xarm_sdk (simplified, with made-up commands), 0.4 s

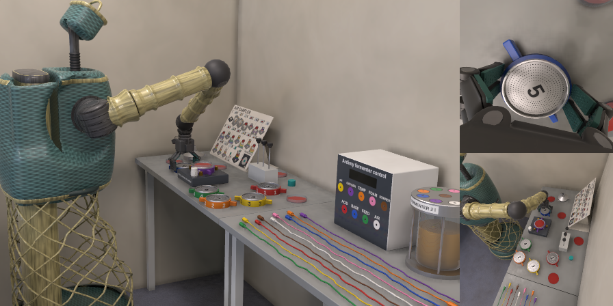R 604 137 13, 0 0 -100, 100 3 0, 112. Base. Camera -618 -2487 780, 48 85 -23, 87 -49 2
arm.set_servo_cartesian([604.3, 137.3, 13.1, -179.9, -0.2, 91.8])
arm.set_gripper_position(847)
base.move(0.0, 0.0, 0.0)

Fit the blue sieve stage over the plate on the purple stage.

arm.set_servo_cartesian([603.8, 137.6, 17.4, -179.9, -0.2, 91.8])
arm.set_gripper_position(741)
base.move(0.2, 0.0, 0.0)
